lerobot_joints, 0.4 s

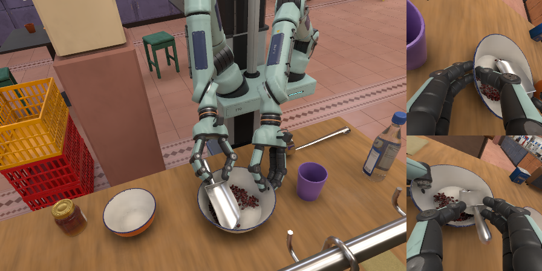R joints -14 19 -44 131 -4 -41 82, 633 -465 92, 84 -22 -49, -7 -95 31, 34, tips 0 -29 176, 15 27 178, -15 27 178. L joints -57 67 -24 71 -14 16 153, 701 -335 55, 60 -38 -70, 3 -87 50, 0, tips 0 11 176, 15 -8 177, -15 -9 177. Torso joints 391. Camera 1137 -629 683, -74 20 -64, 33 94 -9
{"right_j1.pos": -14.2, "right_j2.pos": 19.2, "right_j3.pos": -43.7, "right_j4.pos": 131.2, "right_j5.pos": -4.2, "right_j6.pos": -40.6, "right_j7.pos": 81.9, "right_grip.pos": 22, "right_thumb_x.pos": 0.0, "right_thumb_y.pos": -28.9, "right_thumb_z.pos": 176.4, "right_index_x.pos": 15.2, "right_index_y.pos": 27.4, "right_index_z.pos": 177.9, "right_middle_x.pos": -15.2, "right_middle_y.pos": 27.4, "right_middle_z.pos": 178.2, "left_j1.pos": -56.5, "left_j2.pos": 66.9, "left_j3.pos": -23.7, "left_j4.pos": 71.3, "left_j5.pos": -14.1, "left_j6.pos": 16.1, "left_j7.pos": 152.7, "left_grip.pos": 0, "left_thumb_x.pos": 0.0, "left_thumb_y.pos": 10.8, "left_thumb_z.pos": 175.8, "left_index_x.pos": 15.2, "left_index_y.pos": -8.1, "left_index_z.pos": 177.0, "left_middle_x.pos": -15.2, "left_middle_y.pos": -8.6, "left_middle_z.pos": 176.9, "t1.pos": 390.9}

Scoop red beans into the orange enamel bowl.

{"right_j1.pos": -14.3, "right_j2.pos": 19.3, "right_j3.pos": -43.7, "right_j4.pos": 131.2, "right_j5.pos": -4.1, "right_j6.pos": -40.6, "right_j7.pos": 81.9, "right_grip.pos": 22, "right_thumb_x.pos": 0.0, "right_thumb_y.pos": -28.9, "right_thumb_z.pos": 177.3, "right_index_x.pos": 15.2, "right_index_y.pos": 27.5, "right_index_z.pos": 177.8, "right_middle_x.pos": -15.2, "right_middle_y.pos": 26.8, "right_middle_z.pos": 178.1, "left_j1.pos": -56.3, "left_j2.pos": 66.8, "left_j3.pos": -23.5, "left_j4.pos": 71.4, "left_j5.pos": -14.1, "left_j6.pos": 15.9, "left_j7.pos": 152.7, "left_grip.pos": 0, "left_thumb_x.pos": 0.0, "left_thumb_y.pos": -16.1, "left_thumb_z.pos": 160.0, "left_index_x.pos": 15.2, "left_index_y.pos": 11.5, "left_index_z.pos": 167.3, "left_middle_x.pos": -15.2, "left_middle_y.pos": 12.5, "left_middle_z.pos": 165.9, "t1.pos": 390.8}
